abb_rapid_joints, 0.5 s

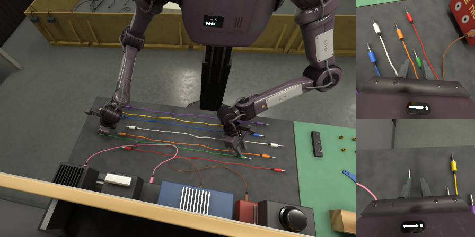R joints -11 33 -3 90 17 -79 79, 401 -522 888, 3 -57 -82, -100 -6 0, 24. L joints 21 33 -71 101 2 -95 129, 409 156 890, 35 46 -82, 88 -46 12, 32. Torso joints 894. Base. Camera 702 -16 1731, -43 -15 -89, -18 98 -7
T_ROB_R: MoveAbsJ [-10.7,32.9,-3.0,89.9,17.2,-78.7,78.9], vmax, fine, tool0;
T_ROB_R: g_MoveTo 23.8;
T_ROB_L: MoveAbsJ [21.3,32.8,-71.1,100.7,1.6,-94.9,129.2], vmax, fine, tool0;
T_ROB_L: g_MoveTo 32.5;
Set_torso [894.1];
Set_base [0.0,0.0,0.0];

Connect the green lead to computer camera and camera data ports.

T_ROB_R: MoveAbsJ [-5.2,32.6,-5.6,85.4,17.3,-79.8,79.5], vmax, fine, tool0;
T_ROB_L: MoveAbsJ [21.5,30.1,-68.0,97.0,1.3,-94.8,126.8], vmax, fine, tool0;
Set_base [0.2,0.0,0.0];
